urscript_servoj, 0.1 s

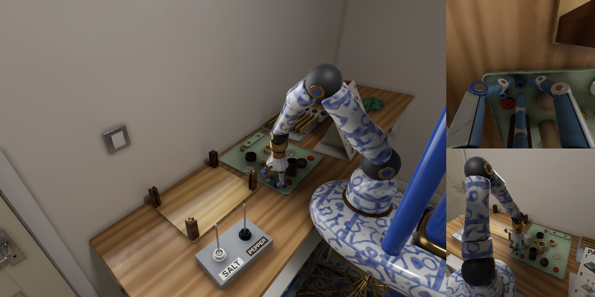R joints -38 33 -36 129 40 29 2, 409 38 30, 0 -1 -100, 85 -52 1, 26, tips 0 -21 146, 18 11 147, -18 10 146. Torso joints 574. Base. Camera -47 794 812, 59 -58 -56, -72 -69 -6
servoj([-0.6652, 0.5813, -0.6305, 2.2473, 0.6944, 0.5123, 0.0373])
rq_move(207)
set_thumb([0.000, -0.021, 0.146])
set_index([0.018, 0.011, 0.147])
set_middle([-0.018, 0.010, 0.146])
set_torso([0.574])
set_base([0.000, 0.000, 0.0000])

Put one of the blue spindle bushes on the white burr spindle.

servoj([-0.6353, 0.6018, -0.5971, 2.2474, 0.7236, 0.4849, 0.0098])
set_thumb([0.000, -0.021, 0.147])
set_middle([-0.019, 0.010, 0.147])
